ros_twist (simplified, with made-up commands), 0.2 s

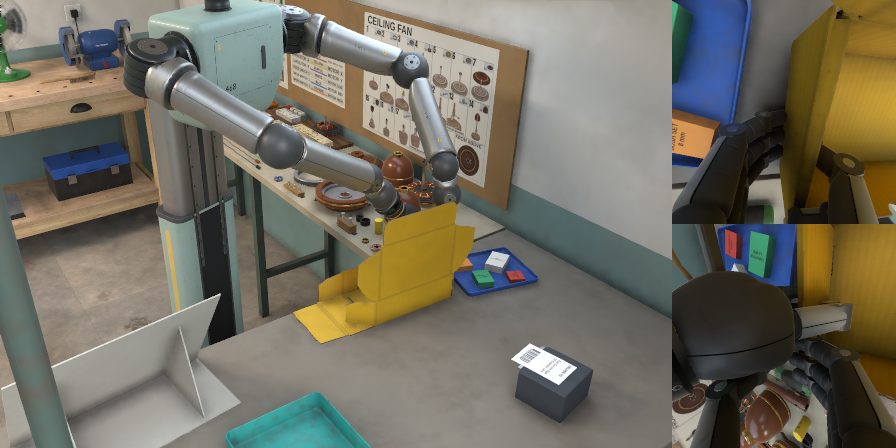R 516 255 899, 24 58 -78, -27 -73 -62, 13, tips 0 -18 145, 23 13 146, 0 13 146, -23 16 146. L 561 236 825, -5 -13 -99, -35 -93 14, 4, tips 0 17 144, 23 -5 146, 0 -5 145, -23 -5 145. Base. Camera 1297 -1147 1834, -53 69 -48, 79 61 0

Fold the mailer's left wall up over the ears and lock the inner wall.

right_twist: {linear: {x: 0.001, y: 0.002, z: 0.006}, angular: {x: 0.00, y: 0.00, z: 0.00}}
right_gripper: {position: 0.052}
right_thumb: {thumb_x: 0.000, thumb_y: 0.006, thumb_z: -0.001}
right_index: {index_x: 0.000, index_y: 0.007, index_z: 0.000}
right_middle: {middle_x: 0.000, middle_y: 0.006, middle_z: 0.000}
right_ring: {ring_x: 0.000, ring_y: 0.000, ring_z: 0.000}
left_twist: {linear: {x: 0.000, y: 0.000, z: 0.000}, angular: {x: 0.00, y: 0.00, z: 0.00}}
left_gripper: {position: 0.000}
left_thumb: {thumb_x: 0.000, thumb_y: 0.000, thumb_z: 0.000}
left_index: {index_x: 0.000, index_y: 0.000, index_z: 0.000}
left_middle: {middle_x: 0.000, middle_y: 0.000, middle_z: 0.000}
left_ring: {ring_x: 0.000, ring_y: 0.000, ring_z: 0.000}
cmd_vel: {linear: {x: 0.000, y: 0.000}, angular: {z: 0.00}}
